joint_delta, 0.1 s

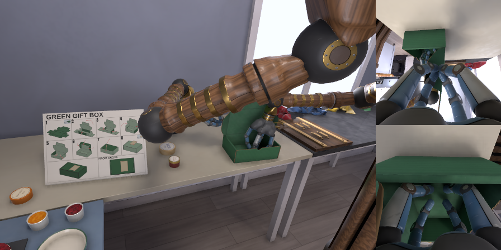R joints 46 58 -106 110 57 -76 -60, 555 -51 25, 3 19 -98, -63 77 13, 39, tips 0 -29 179, 30 0 179, 0 30 179, -30 0 179. L joints 59 58 -88 93 105 -77 -119, 639 146 176, -15 -74 -65, 79 30 -53, 4, tips 0 13 179, 13 0 179, 0 -11 179, -13 0 180. Torso joints 396. Base. Camera -239 662 632, 84 -32 -44, -34 -94 4

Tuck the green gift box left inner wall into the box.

R506491490487496517485509t500491504i531497509m500501500r500500500 L568473464603430579632499t500500500i499500499m500499500r501500499
